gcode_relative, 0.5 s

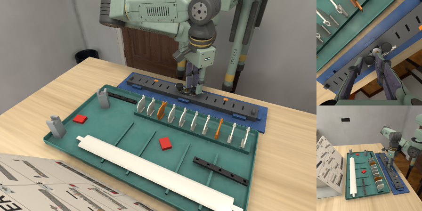R 492 111 67, 0 1 -100, -54 -84 -1, 33. Base. Camera 1009 312 468, -61 -42 -67, -55 83 -2

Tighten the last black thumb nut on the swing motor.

G91 G1 X-0.3 Y-0.2 Z-0.3 A-0.4 B-0.3 C64.1 S32.9
